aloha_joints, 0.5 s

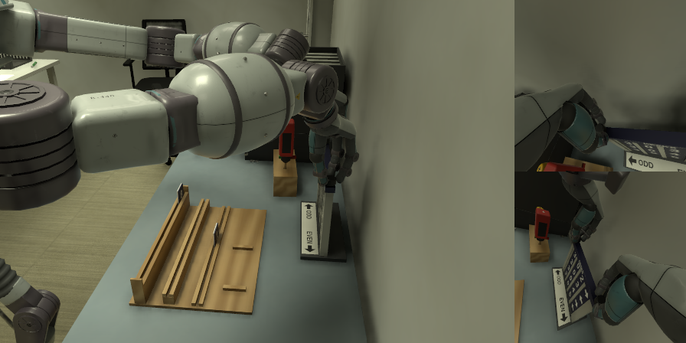R joints 106 20 -88 68 83 -51 3, 898 66 1010, 0 -1 -100, 69 72 -1, 18, tips 21 38 153, 30 76 154, 6 77 154. L joints 94 39 -69 82 39 -85 70, 905 282 1010, 0 1 -100, -85 -52 -1, 17, tips 22 -39 153, 30 -75 154, 6 -77 154. Torso joints 490. Base. Camera 808 -720 1433, -7 88 -47, 100 8 0
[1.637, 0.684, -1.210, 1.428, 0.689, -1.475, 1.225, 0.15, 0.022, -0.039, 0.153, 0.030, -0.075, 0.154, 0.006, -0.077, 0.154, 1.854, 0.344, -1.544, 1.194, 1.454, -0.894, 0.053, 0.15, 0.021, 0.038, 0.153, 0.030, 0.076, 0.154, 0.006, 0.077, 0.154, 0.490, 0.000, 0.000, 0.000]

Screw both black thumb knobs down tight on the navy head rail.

[1.641, 0.795, -1.218, 1.416, 1.050, -1.081, 0.487, 0.02, 0.022, -0.047, 0.151, 0.029, -0.069, 0.153, 0.006, -0.075, 0.153, 1.900, 0.301, -1.633, 1.306, 0.995, -1.108, 1.048, 0.02, 0.022, 0.046, 0.151, 0.030, 0.072, 0.153, 0.006, 0.074, 0.153, 0.490, 0.000, 0.000, 0.000]
